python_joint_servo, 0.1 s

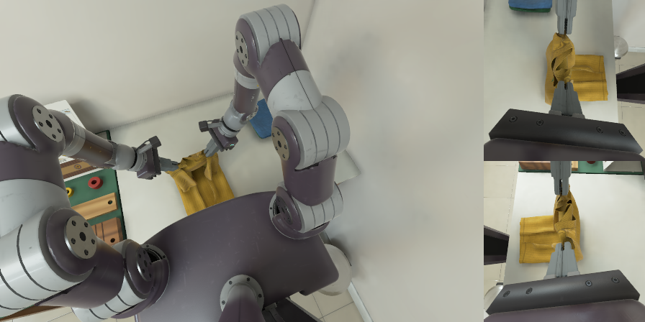R joints -2 27 33 109 77 36 7, 374 -51 188, 0 57 -82, 98 16 12, 4. L joints 4 12 56 95 65 39 19, 368 81 189, 1 -57 -82, -99 10 -8, 4. Torso joints 818. Base. Camera -1 -22 872, 40 -16 -90, -37 -93 0
right.servo_j([-0.034, 0.470, 0.578, 1.904, 1.345, 0.625, 0.121])
right.gripper.move(0.004)
left.servo_j([0.062, 0.211, 0.982, 1.655, 1.134, 0.675, 0.340])
left.gripper.move(0.004)
torso.move(0.818)
base.move(0.000, 0.000, 0.000)

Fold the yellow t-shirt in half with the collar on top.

right.servo_j([-0.047, 0.500, 0.585, 1.945, 1.400, 0.594, -0.020])
right.gripper.move(0.006)
left.servo_j([0.053, 0.203, 1.044, 1.659, 1.156, 0.647, 0.244])
left.gripper.move(0.000)
torso.move(0.817)
